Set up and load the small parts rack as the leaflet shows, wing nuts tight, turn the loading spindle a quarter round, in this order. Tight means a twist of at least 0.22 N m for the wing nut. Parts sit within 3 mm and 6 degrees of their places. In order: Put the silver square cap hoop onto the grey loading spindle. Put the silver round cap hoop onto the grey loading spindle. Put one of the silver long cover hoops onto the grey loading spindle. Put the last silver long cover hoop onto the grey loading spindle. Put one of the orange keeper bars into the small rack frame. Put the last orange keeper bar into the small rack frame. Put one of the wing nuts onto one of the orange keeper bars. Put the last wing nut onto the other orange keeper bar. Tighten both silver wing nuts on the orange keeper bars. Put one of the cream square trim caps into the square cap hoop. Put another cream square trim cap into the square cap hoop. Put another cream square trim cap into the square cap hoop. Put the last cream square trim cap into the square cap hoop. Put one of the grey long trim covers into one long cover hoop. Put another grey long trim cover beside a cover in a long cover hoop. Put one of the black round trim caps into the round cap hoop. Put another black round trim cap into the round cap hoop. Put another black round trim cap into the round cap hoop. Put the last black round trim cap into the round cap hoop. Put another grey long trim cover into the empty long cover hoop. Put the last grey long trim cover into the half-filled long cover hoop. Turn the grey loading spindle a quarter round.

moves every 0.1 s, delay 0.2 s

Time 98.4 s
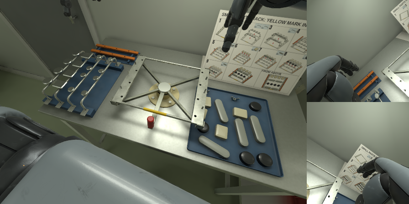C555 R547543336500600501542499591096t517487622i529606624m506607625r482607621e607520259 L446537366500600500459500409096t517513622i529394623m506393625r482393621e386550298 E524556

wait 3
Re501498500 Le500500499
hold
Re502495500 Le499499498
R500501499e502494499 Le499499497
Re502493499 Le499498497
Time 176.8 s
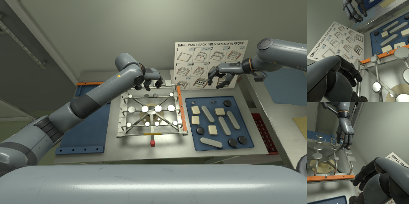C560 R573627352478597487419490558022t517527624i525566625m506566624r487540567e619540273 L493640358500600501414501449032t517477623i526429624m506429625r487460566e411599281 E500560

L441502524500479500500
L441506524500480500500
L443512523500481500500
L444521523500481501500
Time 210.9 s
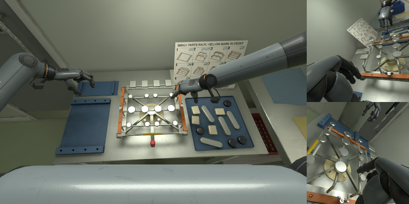C560 R536640341501600503406500533071t517487622i529605624m506544575r487540567e596520298 L416628346523597488424510436051t516487624i527419625m506421625r487460567e376577250 E500560

Lt501517497m500516467
Lm500505483
Lm500502493
Lm500500495
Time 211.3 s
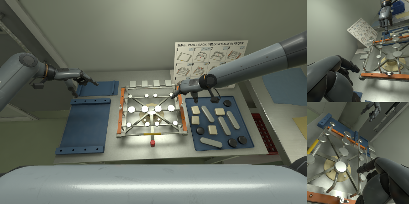C560 R536640341501600503406500533071t517487622i529605624m506544575r487540567e596520298 L416628346523597488424510436066t517508623i529397624m506455584r487460567e376577250 E500560

hold
hold
Lm500500499
hold
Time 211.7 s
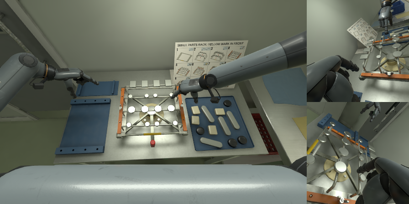C560 R536640341501600503406500533071t517487622i529605624m506544575r487540567e596520298 L416628346523597488424510436071t517513622i529395624m506456576r487460567e376577250 E500560

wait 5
R503500500501501504500t500506502i500499501 L506507497503501500500t500495502i500503501
R505501500502502508500t500513502i499494501 L513514494505503500500t500486502i499510501
R509504500503502511500t500517501i499489501e542544468 L520521491507504500500t500482502i499515501
R512506502504502513500t500510500i499486500e540549462 L523524489509505500500i499512500
R514508502504503513500t500509499i499487500e532549463 L525526488510505499500t500490500i499511500
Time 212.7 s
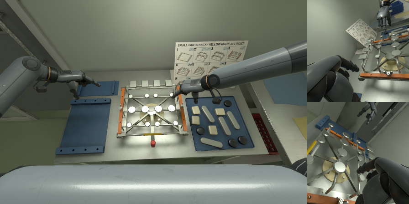C560 R537640341496600505406494535065t517492623i529603624m506544575r487540567e603525293 L419631344523597491423512437065t517509623i529399625m506456575r487460567e378579248 E500560

R511515502503503512500t500506500i499488500e520546471 L528531487511506499500t500490500i499511500e505510491
R508524502503502510500t500508500i499494500e511547478 L531538486513508499500t500495500i500504500m500500499e513521486
R503525502502501506500t500507500i499494500e504540486 L527534487511507498500t499500500m500500499
R502520500501501503500i500495500 L520523491508504498500t500498500i500503500m500501500
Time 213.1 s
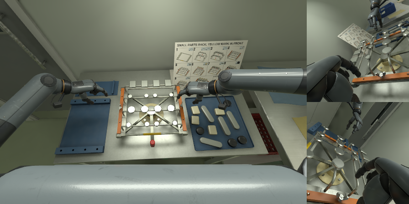C560 R542645342479597510410477537043t517506623i527586625m506544575r487540567e615545280 L429643340523597503418521446040t517492624i527415625m506456575r487460567e379584243 E500560

R500511500t500499500i500499500 L510511495t500499500m500500501
Rt500503500i500496500m500500499r500500499 L504505497501501500500
Rt500501500i500499500m500499500r500499500 Lt500502500i500501500
Ri500496500m500500499r500500499 Lt500496499i500505499m500500499r500500499
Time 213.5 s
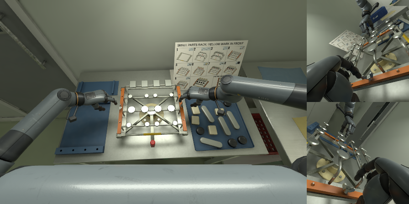C560 R543653342473596512412471537034t517512623i527580625m506544575r487540567e616557275 L438654336525596513415529455034t517488624i527419625m506457575r487460567e384592238 E500560

Rt500501500i500501500m500500501r500500501 Lt500501500i500501500r500499500
Ri500501500 Lt500500499i500501500
R500502500i500501500 L500502500t499500500i500498500r500500501
R499509500 L501508501t500499500m500500501
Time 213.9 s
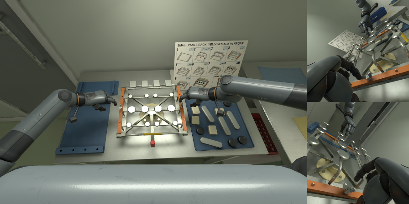C560 R543653342473596512412471537031t517513623i526578625m506544574r487540566e617557275 L439654336525596513415529456031t517487624i526423625m506456575r487460566e385592239 E500560

R499514500 L501513501i500499500
R499515500 L501515501t500499500
R502512502 L502512502
R507507505 L506507507
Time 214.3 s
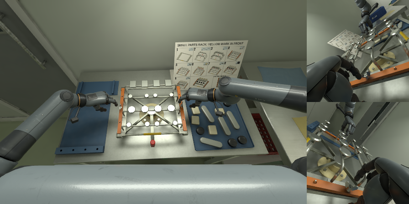C560 R543656342473596512412471537031t517514623i526579625m506544575r487540567e616560276 L439657337525596513415529456032t517487624i526421625m506456575r487460567e386593239 E500560

R512503506e501507494 L510502510
R515501503 L514501507
R516501497 L516500501
R516500492 L516500495i500497500
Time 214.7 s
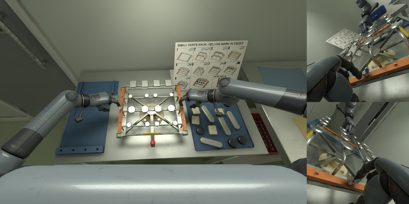C560 R545660344473596512412471537032t517514623i526579625m506544575r487540567e615564275 L441661339525596513415529456031t517487624i526422625m506456575r487460567e388595242 E500560

R512500487i500495500 L515500489
R506500483 L511499485i500496500
R500500482i500494500 L504499482i500496500
R492500483i500495500 L496499482
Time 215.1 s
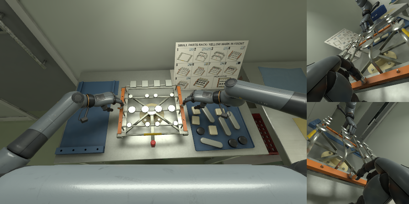C560 R551660341474596513412471537033t517514623i527583625m506544575r487540567e618564270 L447661338525596513415529456031t517487623i526423625m506456575r487460567e389596241 E500560

R486500488 L490500485
R482500494 L485501490i500502500
R481500501i500501500 L483501497i500504500
R484500508 L483500505i499505500
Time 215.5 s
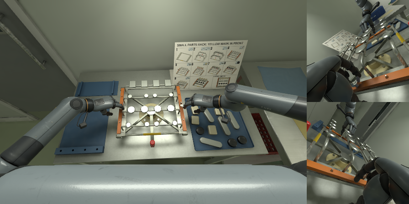C560 R548660336474596513412471538030t517514623i526576625m506544575r487540567e618562269 L446661332525596513415528456034t517486623i527417625m506456575r487460567e387595236 E500560

R489501512i501504500 L486500510i499506500
R494500516i501505500 L490500515i499507500
R500500517i501506500e494501511 L496500517i499507500
R507499517i501505500e496500508 L503500518
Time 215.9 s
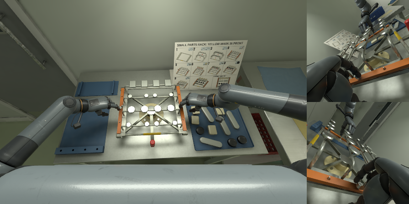C560 R542660338473596512412471537029t517514623i526574625m506544575r487540567e616564273 L440661333525596513415529456033t517487623i527417625m506456575r487460567e386594237 E500560

R513500514e499501501 L509501516
R517500508i500502500e502502495 L514500510i500499500
R519500500i500499500 L518500503i500497500
R517500493i500497500 L518500496i500496500
